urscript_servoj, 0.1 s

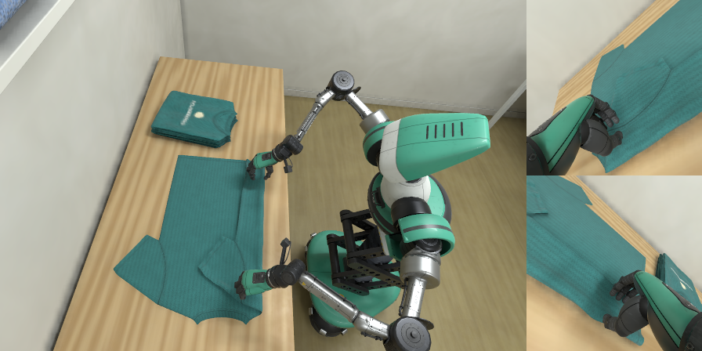R joints -47 130 54 116 62 -55 76, 562 -164 47, 1 0 -100, 100 1 1, 35, tips 15 22 124, 21 73 126, 3 72 125, -13 72 122, -27 74 109. L joints 103 72 -92 108 64 -57 42, 587 298 49, 2 0 -100, -100 5 -2, 16, tips 16 -36 122, 21 -66 124, 4 -67 124, -12 -65 122, -28 -67 109. Torso joints 154. Base. Camera 662 675 1134, -8 -61 -79, -99 -1 11
servoj([-0.8228, 2.2665, 0.9411, 2.0277, 1.0827, -0.9641, 1.3272]) # right
rq_move(161) # right
set_thumb([0.015, 0.022, 0.124]) # right
set_index([0.021, 0.073, 0.126]) # right
set_middle([0.003, 0.072, 0.125]) # right
set_ring([-0.013, 0.072, 0.122]) # right
set_little([-0.027, 0.074, 0.109]) # right
servoj([1.8012, 1.2548, -1.6065, 1.8916, 1.1256, -0.9880, 0.7310]) # left
rq_move(213) # left
set_thumb([0.016, -0.036, 0.122]) # left
set_index([0.021, -0.066, 0.124]) # left
set_middle([0.004, -0.067, 0.124]) # left
set_ring([-0.012, -0.065, 0.122]) # left
set_little([-0.028, -0.067, 0.109]) # left
set_torso([0.154])
set_base([0.000, 0.000, 0.0000])

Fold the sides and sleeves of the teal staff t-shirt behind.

servoj([-0.7991, 2.2451, 0.9410, 1.9874, 1.1374, -0.9500, 1.2456]) # right
rq_move(162) # right
set_thumb([0.015, 0.021, 0.124]) # right
set_index([0.021, 0.073, 0.125]) # right
set_middle([0.003, 0.073, 0.126]) # right
set_little([-0.028, 0.074, 0.109]) # right
servoj([1.8118, 1.1752, -1.5786, 1.7711, 1.2206, -0.9710, 0.5833]) # left
rq_move(160) # left
set_thumb([0.015, -0.020, 0.124]) # left
set_index([0.021, -0.073, 0.125]) # left
set_middle([0.004, -0.073, 0.125]) # left
set_ring([-0.012, -0.073, 0.122]) # left
set_little([-0.028, -0.076, 0.109]) # left
